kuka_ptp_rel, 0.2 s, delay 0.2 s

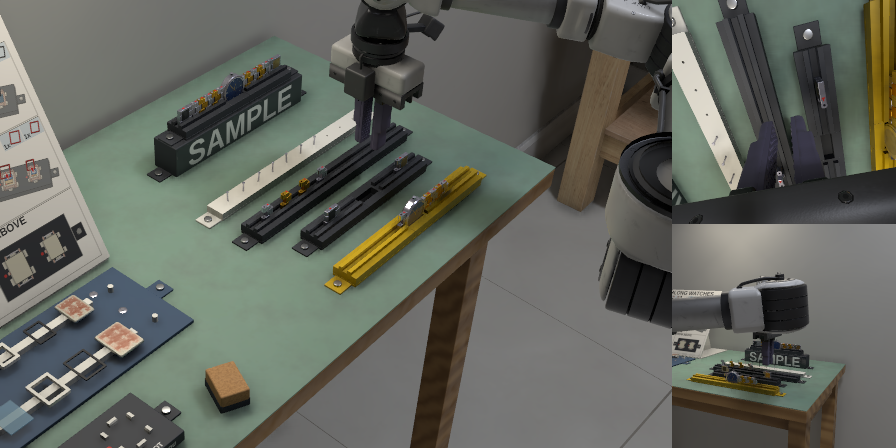R joints 87 96 -83 108 98 -95 -55, 639 -260 880, 0 -1 -100, -97 24 0, 14. Torso joints 546. Camera 227 855 1688, 29 -72 -63, -90 -42 7

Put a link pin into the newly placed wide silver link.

PTP_REL {A1 -3.59, A2 0.31, A3 -1.18, A4 -4.78, A5 -0.20, A6 0.72, A7 -1.28}
SET_torso({t1 -3.5})
